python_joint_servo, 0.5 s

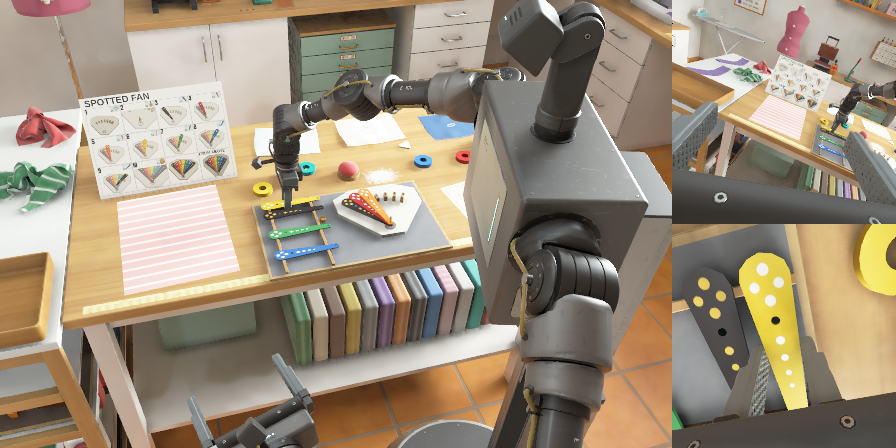R joints 69 40 -118 35 -48 22 -100, 556 -570 29, 4 1 -100, 30 -96 0, 29. L joints 15 59 18 108 -60 31 -110, 509 378 474, 52 -85 -9, -85 -52 9, 110. Torso joints 910. Camera 372 832 1152, 2 -76 -65, -100 -3 1
right.servo_j([1.211, 0.700, -2.060, 0.609, -0.841, 0.389, -1.737])
right.gripper.move(0.029)
left.servo_j([0.255, 1.028, 0.317, 1.878, -1.042, 0.535, -1.925])
left.gripper.move(0.110)
torso.move(0.910)

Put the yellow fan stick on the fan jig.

right.servo_j([1.266, 0.788, -1.975, 0.770, -0.921, 0.267, -1.603])
right.gripper.move(0.000)
left.servo_j([0.252, 1.028, 0.320, 1.880, -1.042, 0.535, -1.924])
